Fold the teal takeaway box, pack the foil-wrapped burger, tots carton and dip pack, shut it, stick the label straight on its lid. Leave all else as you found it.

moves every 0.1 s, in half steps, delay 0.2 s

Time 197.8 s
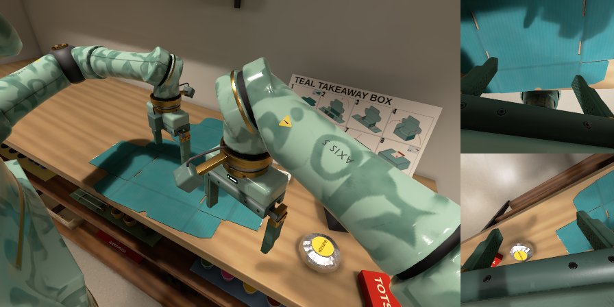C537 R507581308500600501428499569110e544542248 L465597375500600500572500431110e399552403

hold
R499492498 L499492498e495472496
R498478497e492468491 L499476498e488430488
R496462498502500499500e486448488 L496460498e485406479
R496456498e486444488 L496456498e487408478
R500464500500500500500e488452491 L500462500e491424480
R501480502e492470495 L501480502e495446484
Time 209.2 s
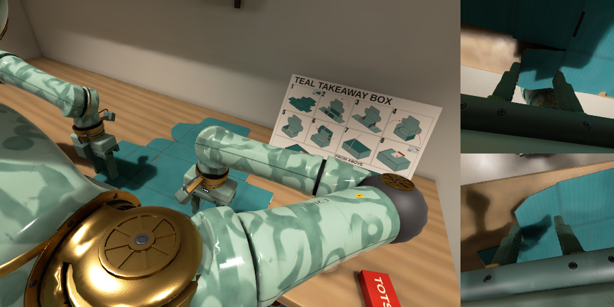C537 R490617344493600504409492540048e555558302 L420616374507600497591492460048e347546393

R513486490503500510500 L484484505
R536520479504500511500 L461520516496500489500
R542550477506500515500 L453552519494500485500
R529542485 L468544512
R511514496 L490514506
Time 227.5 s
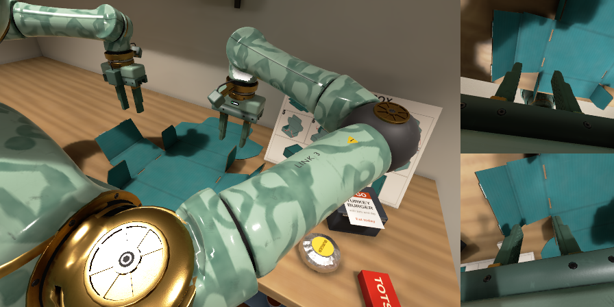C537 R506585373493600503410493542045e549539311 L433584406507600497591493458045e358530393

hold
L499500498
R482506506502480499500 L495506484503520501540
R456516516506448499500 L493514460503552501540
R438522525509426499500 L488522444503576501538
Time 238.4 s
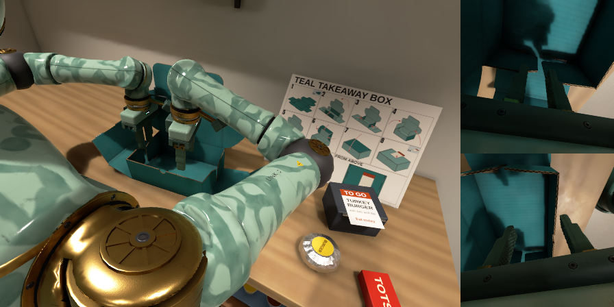C537 R486595371493599513507513401065e542566321 L441610400500600502466502406027e368556397

R630492496522416487500e533562418
R632508496524418486500
R632518496525418483500e512562426
R632520496524418481500e501558439
R627528495522424482500e492554451
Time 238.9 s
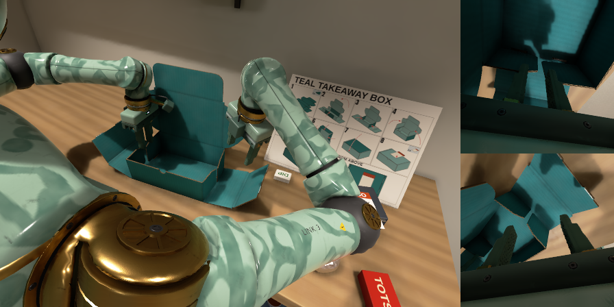C537 R518592370488596526570526434065e551581300 L441610400500600502466502406027e368556397

R599568490514454489500e481564453
R565606487e467578459
R521598497501498497500e459572478
R484570509
R456536519
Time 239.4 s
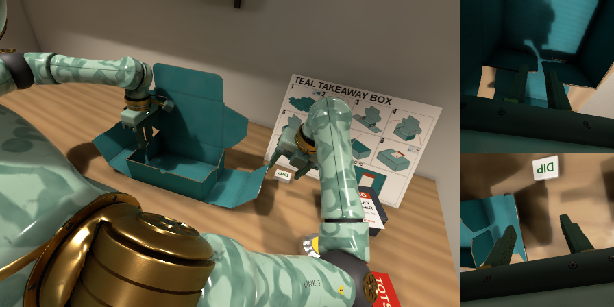C537 R543610367483593532593526474065e545598289 L441610400500600502466502406027e368556397

R441512526
R434500530
R434494530e486504531
R439480527502500496500e493496535
R446466523502502492500e501482534
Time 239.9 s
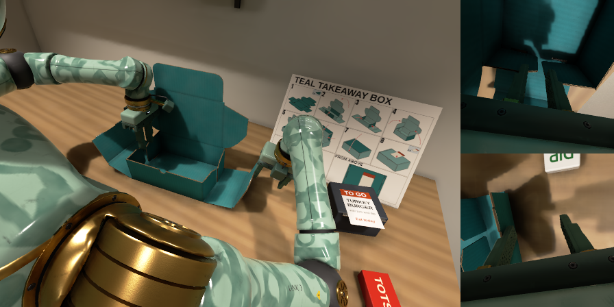C537 R528615373485593532593524473065e540602295 L441610400500600502466502406027e368556397

R449462521502502487500e505472536
R448464522501502486500e504470542
R446472523501504486500e499470545
R444476524501504486500e496468549
R444482524500504484500e494462550
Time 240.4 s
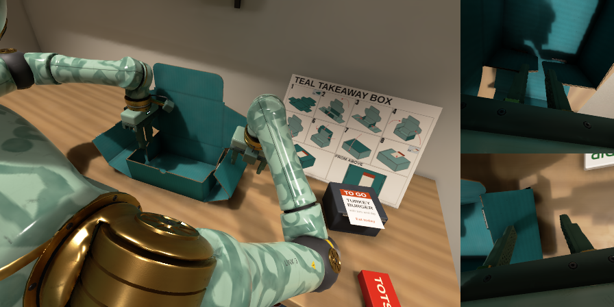C537 R514606377496594535595515471065e540595305 L441610400500600502466502406026e368556397

R443492522500506484500e496454549
R443500522499504487500
R448510522498504489500
R456522519e481494530
R467526515e488500514
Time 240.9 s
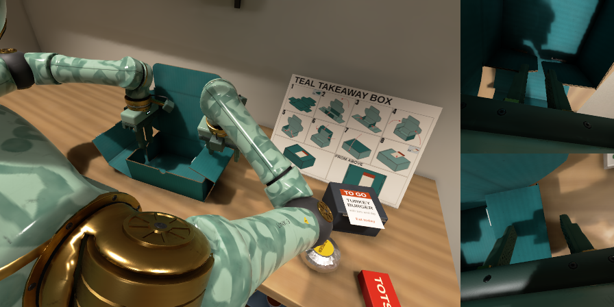C537 R497604383513593535594500466065e536586319 L441610400500600501466501406026e368556397

R483518510e494502506
hold
hold
hold
hold
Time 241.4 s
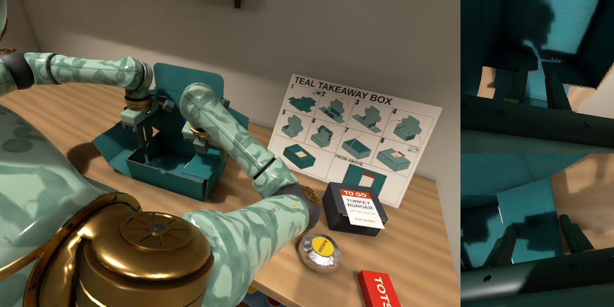C537 R493607385513593535594500466065e534586321 L441610400500600501466501406026e368556397

R502504503
R504504507
R503506510
hold
hold
hold
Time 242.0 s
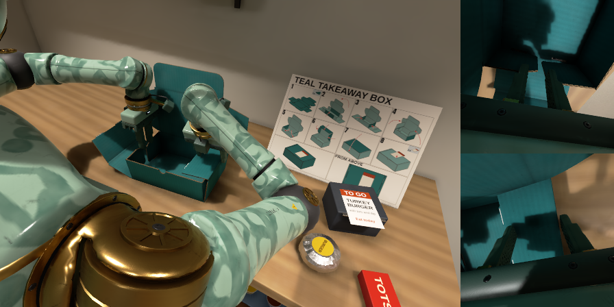C537 R493607385512593535594500466065e534586321 L441610400500600501466501406027e368556397

R502526503
R500550504
R499560505
R500556504
R509540499500498500500
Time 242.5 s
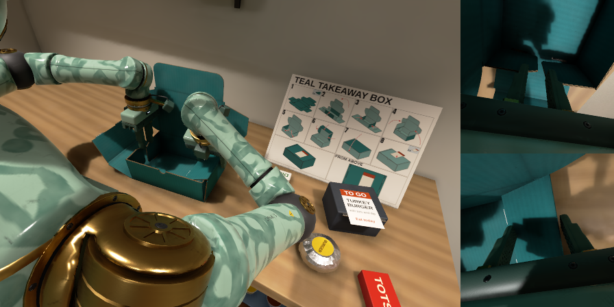C537 R493615386513593535594500466065e532592318 L441610400500600502466502406026e368556397

R520524495
R525514495
R525512495
R517508497
hold
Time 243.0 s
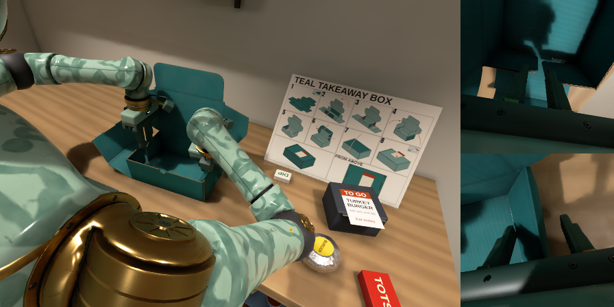C537 R497622384512593536594501467066e533597313 L441610400501600502466502406026e368556397

hold
hold
R505502501499500498460
R505502501499500498460
R504504502499500498460
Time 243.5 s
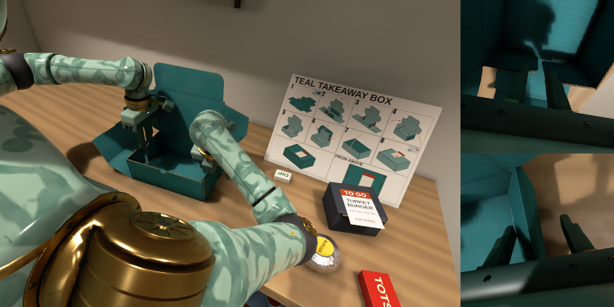C537 R498623384512593536594500467066e533597312 L441610400501600502465502406026e368556397

R504506502
R504512502
R506516503499502498460e493512492
R510516501501502497483e495514491
R511522503e497514490
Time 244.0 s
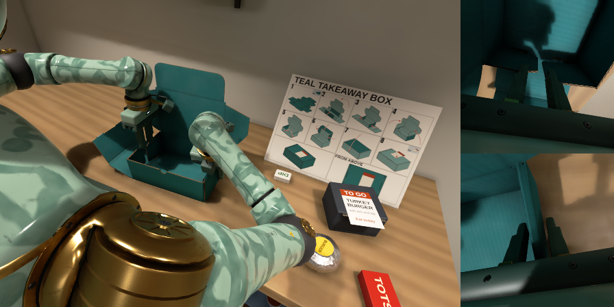C537 R497624384511593535594501467017e533598312 L441610400501600502465502406027e368556397

R508526502
R506530503
R506530503
hold
R506520506
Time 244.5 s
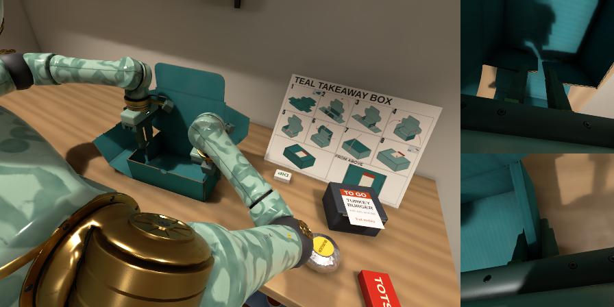C537 R497625384513593533594499465011e532599312 L441610400501600502465503406027e368556397

R506512506
hold
hold
R506508506506496499494
R504506507506496499495
R502506508506496499495
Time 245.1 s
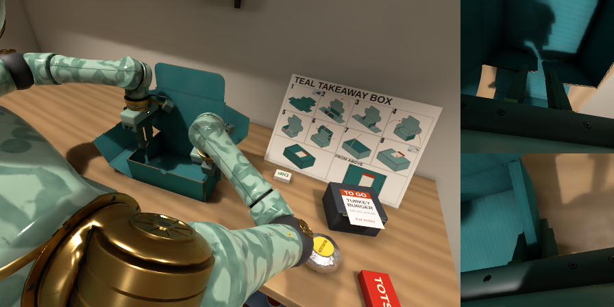C537 R497625383513594533594499465011e532598312 L441610400501600502465502406027e368556397

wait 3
R502512508
R502518508
R502524508
R502528508
hold
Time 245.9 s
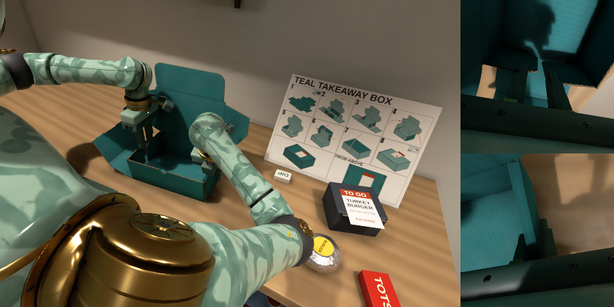C537 R498625383513594533594499465009e532598312 L441610400501600502465503406027e368556397

hold
R502530508506498499510
R502530508506498499504
hold
R504528507508498498500
hold
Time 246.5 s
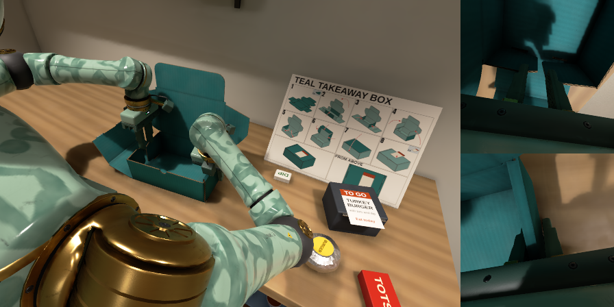C537 R497626383512594532594500466013e532599312 L441610400501600502465502406028e368556397

hold
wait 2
R507514508509498495517
R507502508
R507490508
R507482508
